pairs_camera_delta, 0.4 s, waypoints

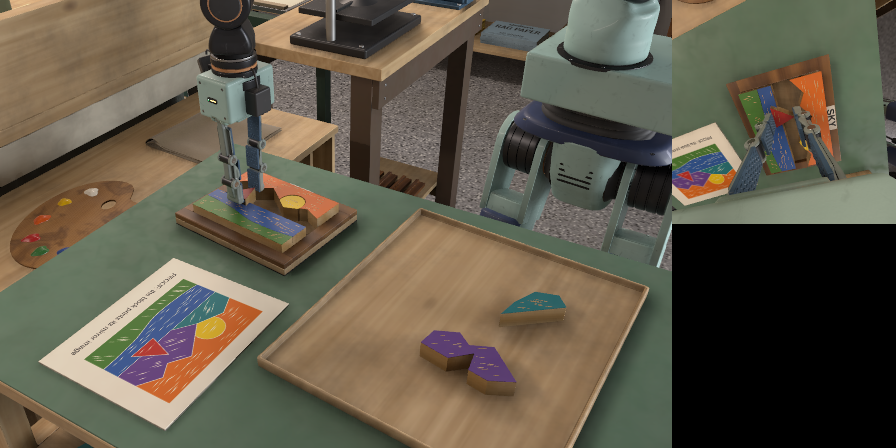R -139 -63 1059, 1 83 56, 60 -45 66, 33. Base. Camera 601, 0 -83 -56

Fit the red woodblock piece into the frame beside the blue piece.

position x=+0 y=+4 z=+3 grip=-33
